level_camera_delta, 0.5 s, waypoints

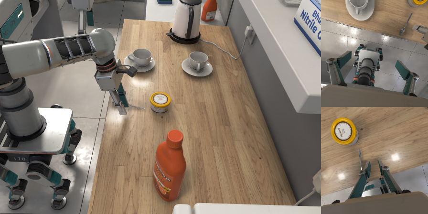R -80 693 680, 27 96 -3, -12 0 -99, 28. L -231 532 889, 0 100 0, 3 0 -100, 144. Camera 1676, 6 71 70, 100 -8 0

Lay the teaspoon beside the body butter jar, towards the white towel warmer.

R520517550502501519500 L500500500
